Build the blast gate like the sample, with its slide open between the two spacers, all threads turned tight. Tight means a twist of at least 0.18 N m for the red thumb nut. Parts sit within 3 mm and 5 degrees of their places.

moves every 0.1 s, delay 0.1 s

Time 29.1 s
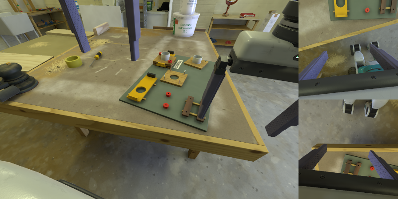C543 R547554289500600500406500534128e608498246 L475528321500600500594500466128e410478288

hold
B504500498
B516500492
B531500484
B545499477
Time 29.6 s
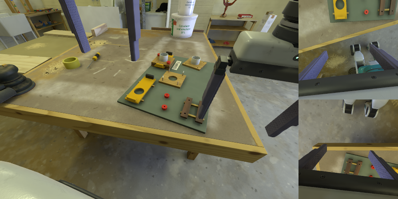C543 R547554289500600500406500534128e608498247 L475528322500600500594500466128e410479289

B553498473
B556498471
L501500500 B554499472
B548499476
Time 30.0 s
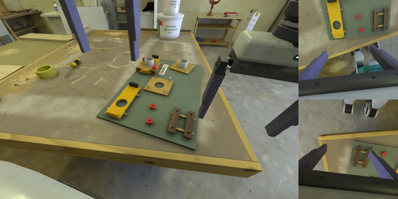C543 R547554289500600500406500534128e606498245 L475528322500600500594500466128e408478284

B536499482
L499499498 B522500488
B507500497
B500500509
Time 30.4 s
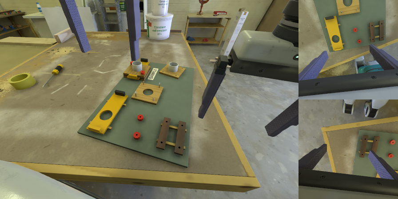C543 R547554289500600500406500534128e607498246 L475528321500600500594500466128e410478287

B500500523
B503500537
L499501502 B505500549
R499500501 B507500558
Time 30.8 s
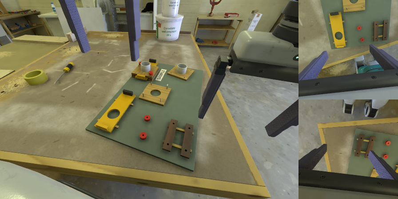C543 R547554289500600500406500534128e608498244 L475528321500600500594500466128e411478290

B508501566
L499500500 B508501571
B507500573
B507500571
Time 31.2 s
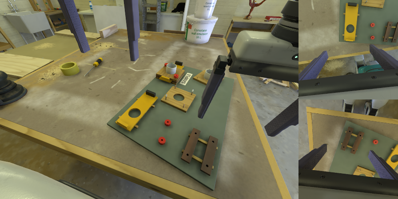C543 R547554289500600500406500534128e608498243 L475528321500600500594500466128e412479290

B507500568
B506501561
B505501552
B504500541
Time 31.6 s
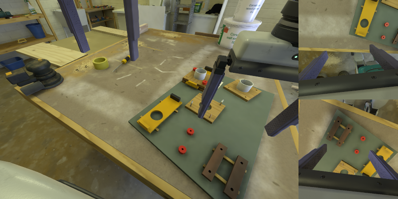C543 R547554289500600500406500534128e608498244 L475528321500600500594500466128e411479289

L501500500 B503500528
L502500500 B501500514
R501500499 L502500500
R501500499
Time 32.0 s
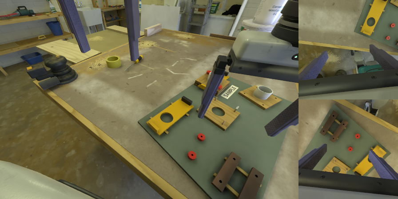C543 R547554289500600500406500534128e608498246 L475528322500600500594500466128e410479288

hold
hold
hold
hold
